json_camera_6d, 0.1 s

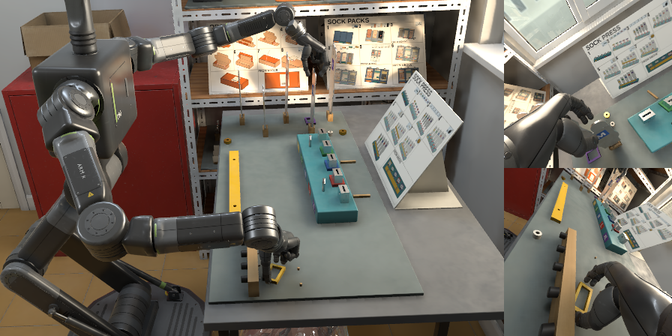R 52 233 1179, 4 87 50, 41 -47 78, 57, tips 15 10 125, 24 82 125, 6 83 126, -10 41 66, -22 39 60. L 218 -332 1756, 2 93 36, -100 2 -1, 29, tips 15 -25 124, 23 -69 125, 6 -68 125, -10 -40 66, -21 -39 60. Base. Camera 807, -4 -87 -48
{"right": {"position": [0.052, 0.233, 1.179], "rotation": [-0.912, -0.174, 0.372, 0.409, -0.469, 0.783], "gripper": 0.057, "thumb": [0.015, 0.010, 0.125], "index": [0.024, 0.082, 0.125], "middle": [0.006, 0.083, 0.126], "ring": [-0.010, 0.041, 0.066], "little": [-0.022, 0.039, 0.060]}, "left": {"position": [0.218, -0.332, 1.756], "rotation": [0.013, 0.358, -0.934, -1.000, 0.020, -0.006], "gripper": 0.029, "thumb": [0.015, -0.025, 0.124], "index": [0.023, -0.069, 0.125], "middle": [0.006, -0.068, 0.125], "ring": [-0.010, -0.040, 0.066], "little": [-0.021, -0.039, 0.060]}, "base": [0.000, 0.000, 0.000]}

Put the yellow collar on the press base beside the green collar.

{"right": {"position": [0.053, 0.242, 1.183], "rotation": [-0.912, -0.172, 0.373, 0.409, -0.469, 0.783], "gripper": 0.044, "thumb": [0.015, 0.018, 0.124], "index": [0.024, 0.077, 0.125], "middle": [0.007, 0.078, 0.126], "ring": [-0.010, 0.041, 0.065], "little": [-0.021, 0.039, 0.060]}, "left": {"position": [0.218, -0.332, 1.755], "rotation": [0.013, 0.358, -0.934, -1.000, 0.020, -0.006], "gripper": 0.029, "thumb": [0.015, -0.025, 0.124], "index": [0.023, -0.069, 0.125], "middle": [0.006, -0.069, 0.126], "ring": [-0.010, -0.040, 0.066], "little": [-0.021, -0.039, 0.060]}, "base": [0.000, 0.000, 0.000]}
